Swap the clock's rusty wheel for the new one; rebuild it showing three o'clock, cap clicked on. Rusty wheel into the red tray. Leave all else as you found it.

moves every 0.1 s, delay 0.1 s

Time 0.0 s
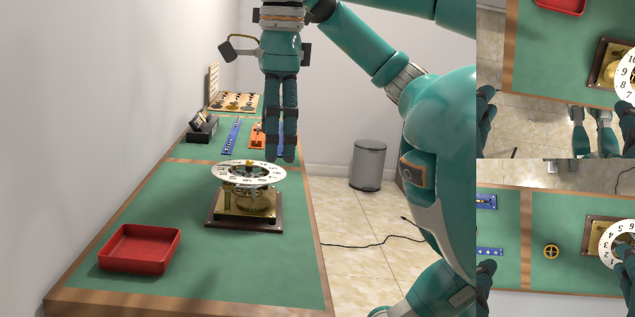C517 R519523497500600500506500400126t500425646i512574647m488574647e554484562 L515535404500600499495501600126t500575645i512426647m488426647e577493367

hold
B502503497
B506509489
B512518479
B516524472
B518527469
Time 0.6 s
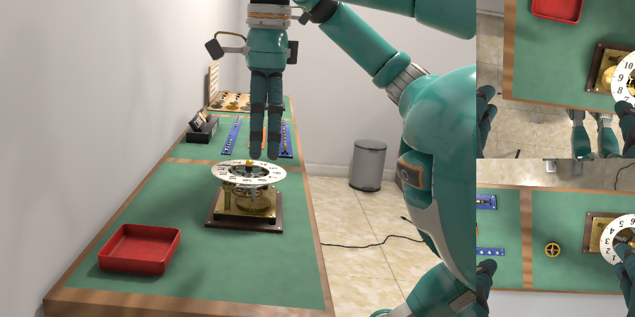C517 R517523498500600499501499400126t500425646i512574647m488574647e554484561 L509535405500600499500501600126t500575645i512426647m488426647e571493365

B517525471
B514520476
B508512485
hold
hold
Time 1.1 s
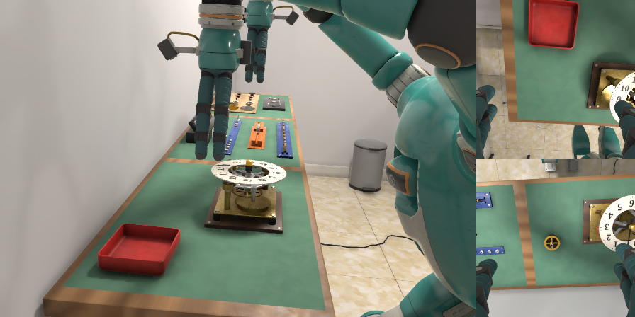C517 R511524497500600500493500400126t500425646i512574647m488574647e554484556 L495536405500600500508500600126t500575645i512426647m488426647e552493360

hold
hold
hold
hold
hold
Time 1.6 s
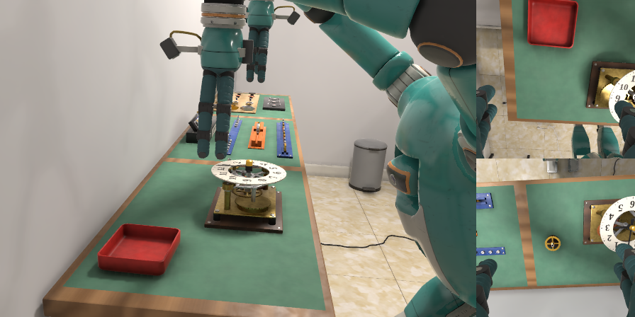C517 R512523497500600500493500400126t500425646i512574647m488574647e554484557 L496535405500600500508500600126t500575645i512426647m488426647e552493360

hold
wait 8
R501501504 L501499502t500497500i500503500m500503500
R503501509 L501498504t500489500i500511500m500511500
R505502516 L502499507t500488500i500512500m500512500
R507504522 L503501510t500490500i500511500m500511500
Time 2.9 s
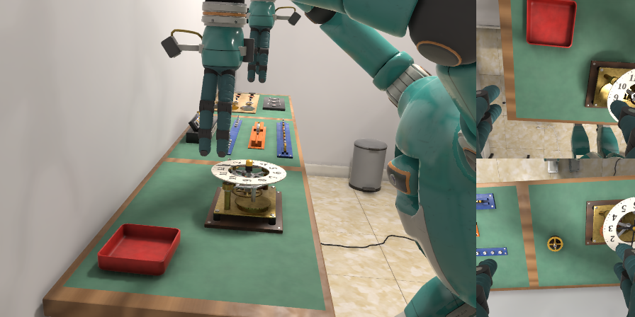C517 R513524500500600500493500400126t500425646i512574647m488574647e555485558 L496535406500600499508501600117t500568646i512434647m488434647e552493360

R509505529 L504502513501500500500t500493500i500511500m500511500
R511505534 L504504515t500494500i500511500m500511500
R512506538 L505505516t500494500i500511500m500511500
R513507541 L506506519501500500500t500494500i500511499m500511499
R514507543 L506507521t500493499i500511494m500511494
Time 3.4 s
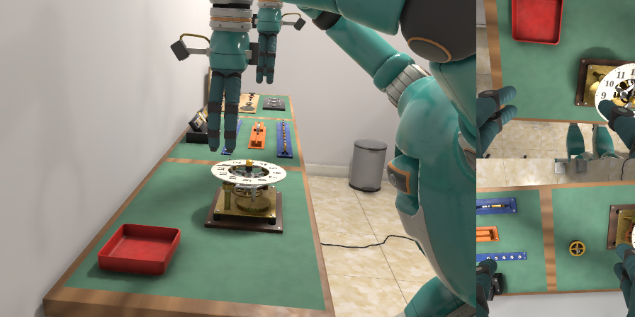C517 R519527518499600500493500400126t500425646i512574647m488574647e563489573 L498537414500600500508500600088t500556646i512451647m488451647e550492362

R514507543 L507508522t500492499i500512489m500512489
R514507543 L507509522501500500500t500491499i500513486m500513486
R513507543e528512524 L507509522t500491495i500511489m500511489e496496509
R513506540 L506509522501500500500t500491492i500510494m500510494e496495510
R512505537 L507509522502500500500t500490488i500509498m500509498
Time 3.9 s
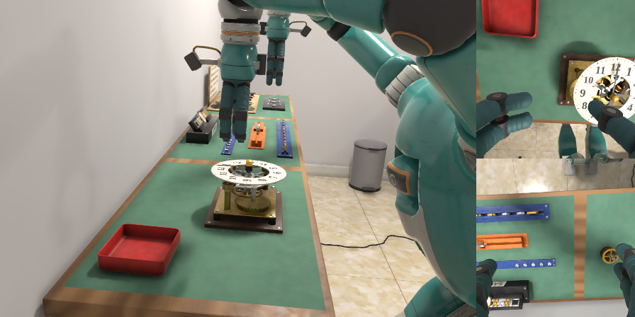C517 R526530542499600500493500400126t500425646i512574647m488574647e577496589 L502542426500600502508498600055t500543643i512471631m488471631e548491366

R510505532 L507510522t500489489i500505500m500505500
R509505527 L506510522501500499500t500490492i500505500m500505500
R507503520 L506510522t500493496i500505500m500505500
R504502514 L506510521501500500500t500494499i500504500m500504500
R502501507 L506510519t500495500
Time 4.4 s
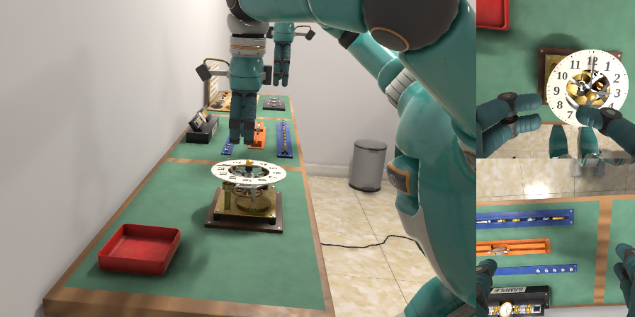C517 R531533557499600500493500400126t500425646i512574647m488574647e588502597 L506547439501600503508497600031t500528629i512480631m488480631e544491372

R500500502 L505509517501500500500t500496499i500501499m500501499
L504509515t500490496i500506497m500506497
R500500500 L504508513501500500500t500499500i500501500m500501500e497498508
L504507510t500493498i500506498m500506498e498498506
L503506508t500501502i500497501m500497501e498499504
